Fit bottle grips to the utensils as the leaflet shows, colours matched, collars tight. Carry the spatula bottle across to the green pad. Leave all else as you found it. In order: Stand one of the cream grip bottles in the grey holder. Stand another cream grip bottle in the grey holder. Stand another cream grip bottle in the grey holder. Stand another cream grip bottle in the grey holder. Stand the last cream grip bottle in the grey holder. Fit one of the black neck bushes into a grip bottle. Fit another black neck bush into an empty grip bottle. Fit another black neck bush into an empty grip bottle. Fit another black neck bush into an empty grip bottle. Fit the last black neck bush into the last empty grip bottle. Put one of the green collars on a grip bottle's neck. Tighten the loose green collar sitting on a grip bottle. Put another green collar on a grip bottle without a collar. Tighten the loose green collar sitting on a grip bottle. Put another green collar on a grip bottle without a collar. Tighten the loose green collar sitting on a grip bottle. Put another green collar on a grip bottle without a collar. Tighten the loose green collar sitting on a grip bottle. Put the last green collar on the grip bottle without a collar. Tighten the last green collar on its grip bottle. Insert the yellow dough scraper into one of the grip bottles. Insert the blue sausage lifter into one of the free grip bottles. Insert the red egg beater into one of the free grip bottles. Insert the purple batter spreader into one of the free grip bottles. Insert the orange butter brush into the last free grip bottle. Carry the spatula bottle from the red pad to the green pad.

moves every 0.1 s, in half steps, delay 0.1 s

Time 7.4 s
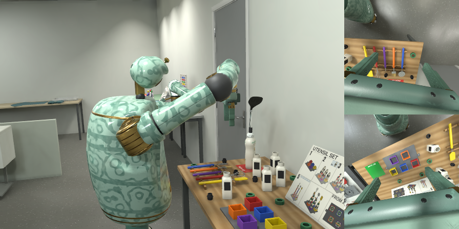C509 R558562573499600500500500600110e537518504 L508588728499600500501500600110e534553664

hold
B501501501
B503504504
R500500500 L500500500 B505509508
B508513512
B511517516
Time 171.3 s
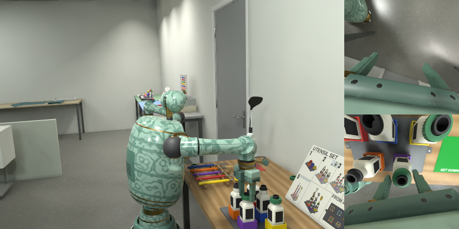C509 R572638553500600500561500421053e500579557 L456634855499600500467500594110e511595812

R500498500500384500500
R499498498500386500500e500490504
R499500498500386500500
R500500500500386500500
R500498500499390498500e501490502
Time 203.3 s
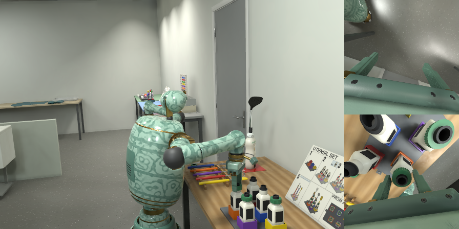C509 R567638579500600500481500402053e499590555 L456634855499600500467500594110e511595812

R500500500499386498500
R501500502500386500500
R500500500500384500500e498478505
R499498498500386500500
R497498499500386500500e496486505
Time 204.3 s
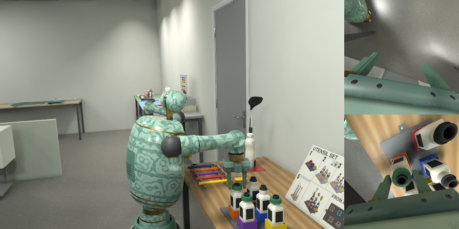C509 R567637579500600500598500522053e498579557 L456634855499600500467500594110e511595812

R500500500498388501500
R500500500497392499500e500488504
R500500500500402500460
R497500499500436500460
R499498498500474500460
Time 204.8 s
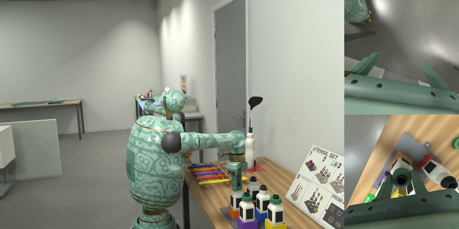C509 R567638579500600500546500589042e498576559 L456634855499600500467500594110e511595812

R500498500500494500490
R500500500500500500490
R500500500500500500490
hold
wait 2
R499500498500546500500e498510497
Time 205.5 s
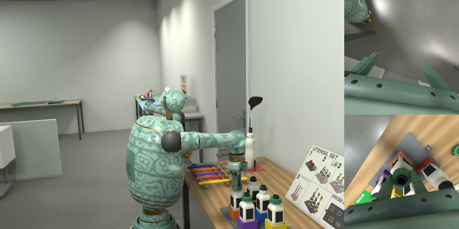C509 R567638579500600500544500590042e498575559 L456634855499600500467500594110e511595812

R500500500500594500500
R500500500500614500500e500516496
R498500501500614500500
R498500501502614499500e500518496
R498500501502614499500
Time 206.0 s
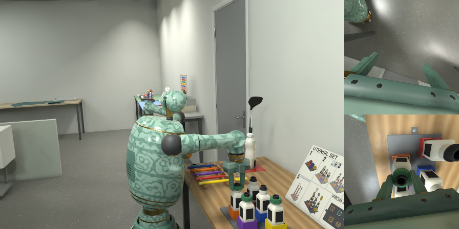C509 R567638579500600499600500507042e498579558 L456634855499600500467500594110e511595812

R500500500503614501500e501520493
R500500500503616501500
R498500501503614501500e502522495
R498500501502614499500
R498500501502614499500e502524495
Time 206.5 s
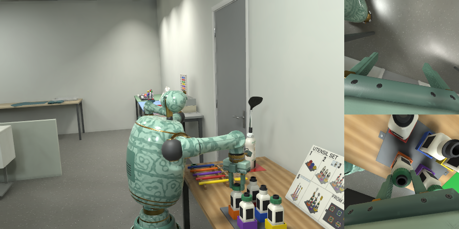C509 R567638579501600500565499424042e498584556 L456634855499600500467500594110e511595812

R500500500503616501500
R500500500503614501500e504524495
R498500501503614501500
R499500503502614499500e503524496
R499500503502614499500
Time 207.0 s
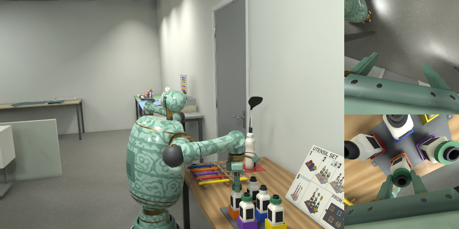C509 R567638579500600499457499410042e499590555 L456634855499600500467500594110e511595812

R500500500503614501500e504524495
R500500500503614501500
R500500500502614499500e505530497
R501500502502614499500
R501500502502616499500
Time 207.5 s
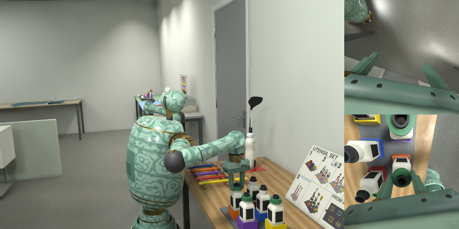C509 R567638579500600500400500491042e500596554 L456634855499600500467500594110e511595812

R500502500502616499500e503526498
R500502500502616499500
R500502500502616499500e506534499
R500502500502614499500
R500502500502612499500
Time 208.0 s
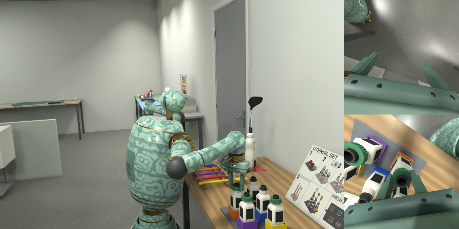C509 R567638579500600500443500582042e502603554 L456634855499600500467500594110e511595812

R500502500500602500500e509526500
R500500500500588500511
R500500500500554500500
hold
R500500500
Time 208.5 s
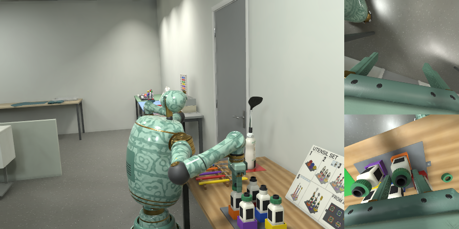C509 R567638579500600500491500600053e503607554 L456634855499600500467500594110e511595812

R500500500500492500500
R499500498500454500500
R499498498500410500500e493484499
R498498501500390500500
R500500500499386498500
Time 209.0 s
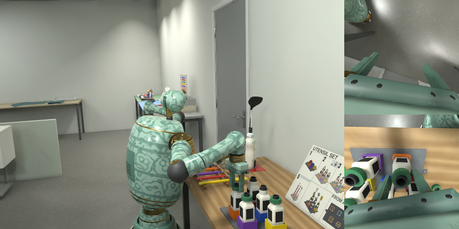C509 R567638579500600500442500582053e502604554 L456634855499600500467500594110e511595812

R500500500499384498500
R500500500500386500500e491476500
R500498500500386500500
R499500498500386500500e492478502
R497498499499386498500
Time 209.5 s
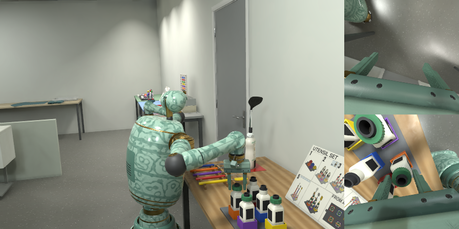C509 R567639579500600500402500480053e500597554 L456634855499600500467500594110e511595812

R498498501499386498500e495478503
R500500500499386498500
R500500500500386500500e497478502
R499500498500386500500
R499500498499386498500e496480505
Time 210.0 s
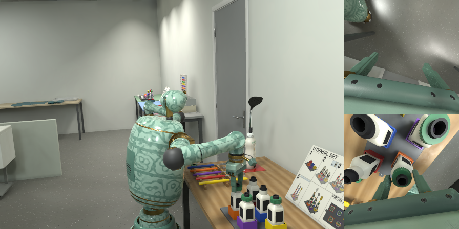C509 R567639579500600500458500409053e499590555 L456634855499600500467500594110e511595812

R499498498499386498500
R500498500499386498500e498478505
R500500500499386498500
R498500501500384500500e497482504
R498498501498386501500
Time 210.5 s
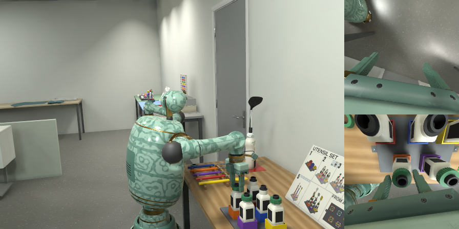C509 R567639579500600500566500424053e498585556 L456634855499600500467500594110e511595812

R500498500499386498500e500486504
R499500498500386500500
R499500498500392500500
R500500500500424500500e499490503
R500498500500458500460
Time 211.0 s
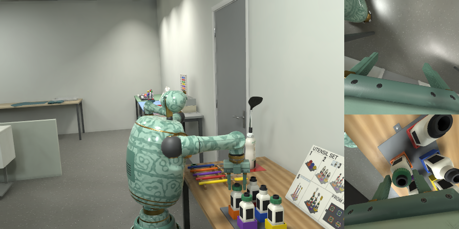C509 R567639579500600500600500497053e498580557 L456634855499600500467500594110e511595812

R500500500500482500460
R499500498500492500460
R498500501500498500490
R500500500500500500490
R500500500500500500490
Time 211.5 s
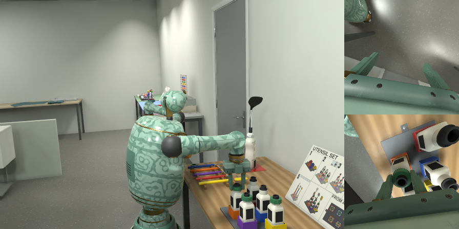C509 R567639579500600500600500506042e498580557 L456634855499600500467500594110e511595812

hold
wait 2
R499500498500546500500
R499500498500592500500e500516496
R500500500500614500500
R498500501500614500500e502522495
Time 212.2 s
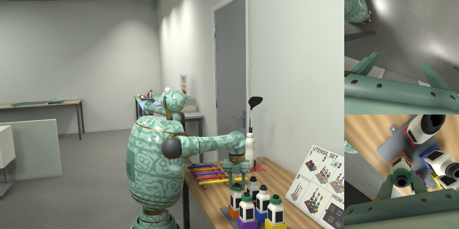C509 R567639579500600500589500455042e498582557 L456634855499600500467500594110e511595812

R498500501500614500500
R498500501502614499500e502522495
R500500500503614501500
R498500501503616501500e504524495
R498500501503616501500
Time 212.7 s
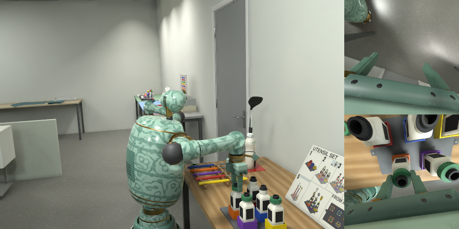C509 R567639579500600499496499400042e498588555 L456634855499600500467500594110e511595812

R498500501503614501500e503524496
R498502501503614501500
R498502501503610501500e504526495
R501502502503596501500
R501502502502578499500
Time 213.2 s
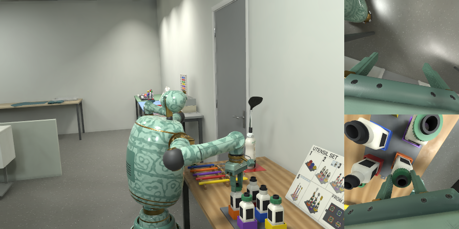C509 R567639579500600500420500440042e499593554 L456634855499600500467500594110e511595812

R500502500500570500500
R500502500502566499500e502520499
R501502502502566499500
R501502502502564499500
R500500500502552499500
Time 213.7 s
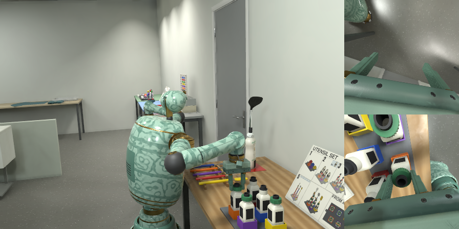C509 R567639579500600500400500496043e500597554 L456634855499600500467500594110e511595812

R499500498500536500500
R499500498500528500500
R499500498500494500500
hold
R500500500500492500500
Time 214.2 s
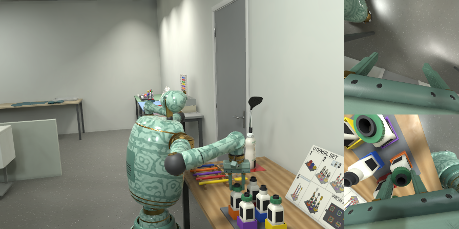C509 R567639579500600500400500506042e500597554 L456634855499600500467500594110e511595812

hold
hold
R499500498500500500520
hold
hold
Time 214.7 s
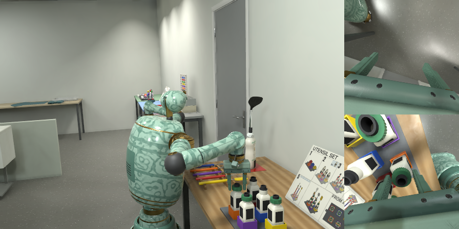C509 R567639579500600500400500506062e500597554 L456634855499600500467500594110e511595812

hold
R498494501
R498478501
R500458500
R500440500
R498434501e512480500
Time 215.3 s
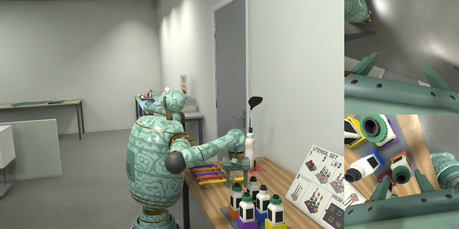C509 R567633579500600500400500506062e501594554 L456634855499600500467500594110e511595812

R498444501
R500462500
R499480498
R499494498
hold
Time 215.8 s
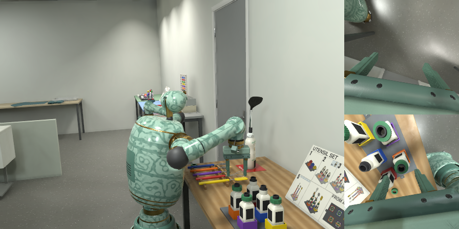C509 R567622579500600500400500506062e503591554 L456634855499600500467500594110e511595812

R500500500
hold
B496505496
B490513488
B483522481
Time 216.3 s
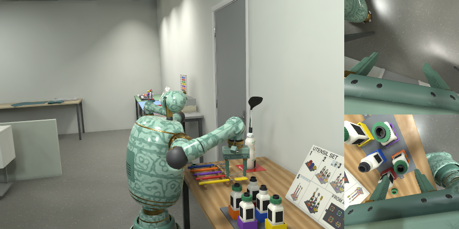C509 R563623579499600500400499507062e499591556 L457634857499600500468500595110e511595813

B478529475
B475534471
B474536469
B473536469
B475533471
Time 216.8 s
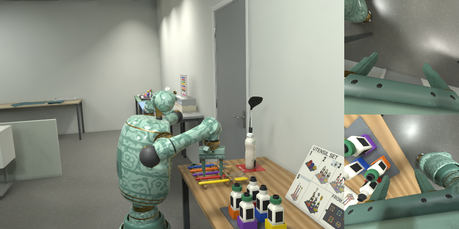C509 R535622582500600500402500518062e468591565 L457634869499600500478500598110e507595820

B479528475
B484521481
B490513489
hold
hold
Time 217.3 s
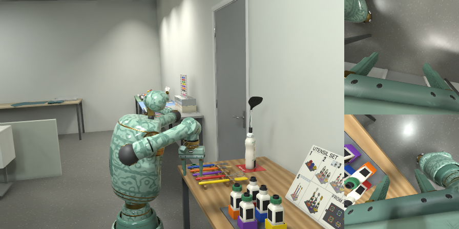C509 R519622585500600500403500523062e452591572 L458634876499600500484500599110e505595824

hold
hold
hold
R521510513500496500500
R548522528500490500500
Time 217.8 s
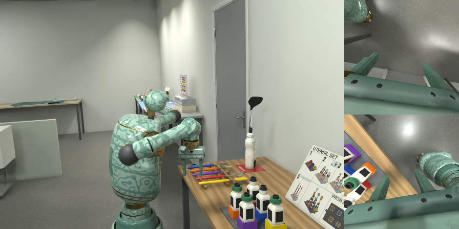C509 R520623586500600500403500522062e454591571 L458634876499600500484500599110e505595824

R571530541500480500500
R580534549500470500500
R584538552500462500500
R584538552499460498500
R583536550501460497500
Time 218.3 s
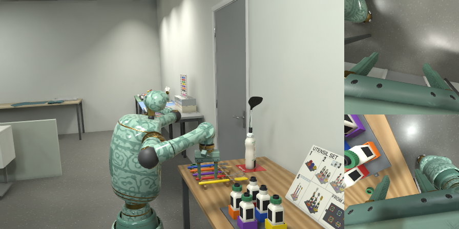C509 R543634599499600500400499492062e478594568 L458634876499600500484500599110e505595824

R582534548501460497500
R582536548499460498500
R583536550500460500500
R583536550500460500500
R582536548501460497500e583526534
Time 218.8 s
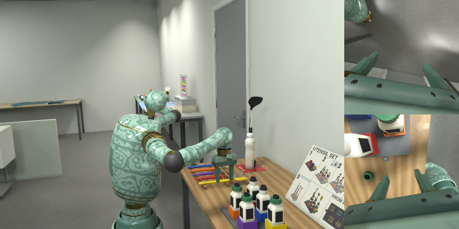C509 R563642611499600500408499460062e504603573 L458634876499600500484500599110e505595824

R582540548501460497500e579520538
R582540548501460497500
R582544548499460498500
R578544546498462497500
R572546542501464497500
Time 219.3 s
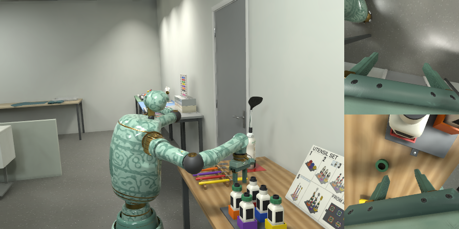C509 R584654624499600500428499430062e524608585 L458634876499600500484500599110e505595824

R563546536501466497500
R546544525499472498500
R526536513499480498500
R512520505501490497500
hold
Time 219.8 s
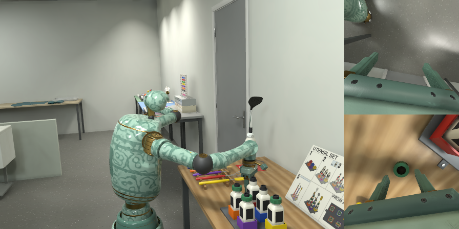C509 R594664630499600500445500417062e532613594 L458634876499600500484500599110e505595824

hold
hold
R499512498
R500526496
R500534496
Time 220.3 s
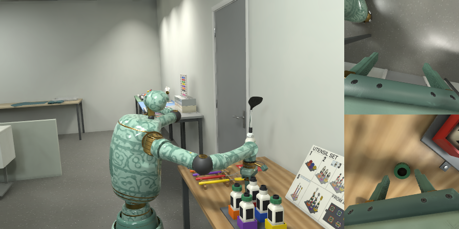C509 R594667630500600500445500417062e532614594 L458634876499600500484500599110e505595824

R500532496
R499522498
R500512500499500498460
R500502500499500498460
R500498500500500500460
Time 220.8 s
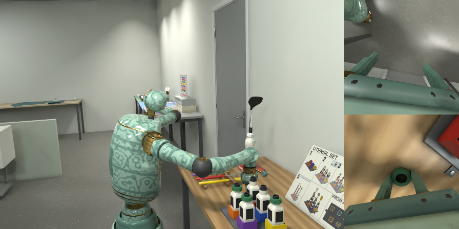C509 R594672629500600500445500417042e531616594 L458634876499600500484500599110e505595824

R499496498500500500490
R500498500500500500490
R500498500500500500490
hold
hold
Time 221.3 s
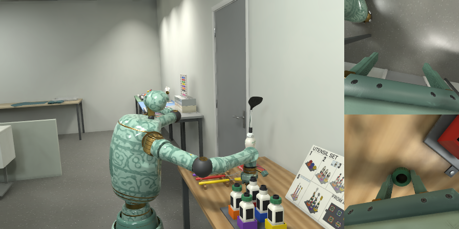C509 R594671629500600500445500417042e531616594 L458634876499600500484500599110e505595824

hold
R497476499
R497450499500496500500
R498422497501490502500
R498404492502482503500
R497396486500472504500
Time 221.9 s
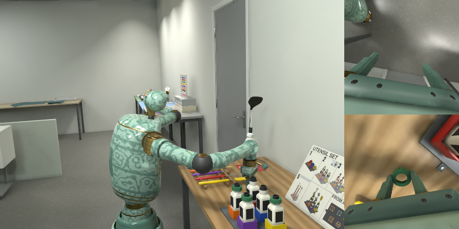C509 R594657629499600501451500413042e532609593 L458634876499600500484500599110e505595824

R496396477501466506500
R496400463501464506500
R496406452501462506500
R494418437501462506500
R494428423501464506500
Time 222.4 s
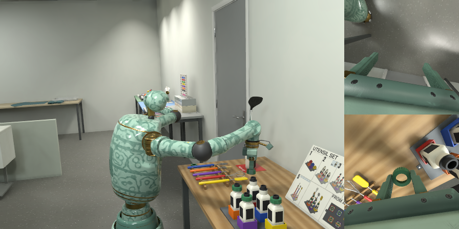C509 R593630616493600501485500401042e531593592 L458634876499600500484500599110e505595824

R493446410499464507500
R494464400499462507500
R495478393499462507500
R495488393497462506500
R494494391496462505500
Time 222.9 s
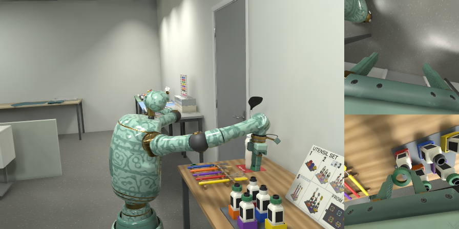C509 R592623590487599498519501402042e528584591 L458634876499600500484500599110e505595824

R493500394496462505500
R494510407496466505500
R497516424496472505500
R498524446496478505500
R500526468497484502500
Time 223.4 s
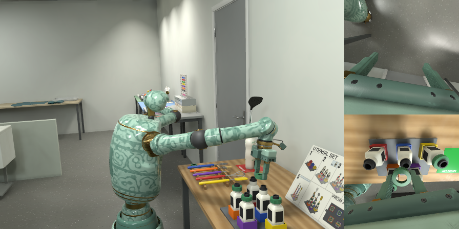C509 R591626570484599493543501409042e531583595 L458634876499600500484500599110e505595824

R501520486
hold
hold
hold
R509510504504500503500
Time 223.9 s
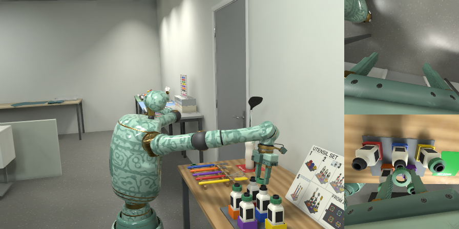C509 R591628569485599492544500410042e531585594 L458634876499600500484500599110e505595824

R517520509508500502500
R515526510508500502500
R507526505
R502518499
R499512498
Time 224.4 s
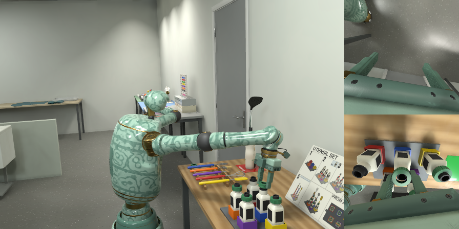C509 R594634570483598497544505410042e538588601 L458634876499600500484500599110e505595824

R497504499501500497500
R493502499502500495500
R492500498502500487500
R495502498504500482500
R497502499504500482500
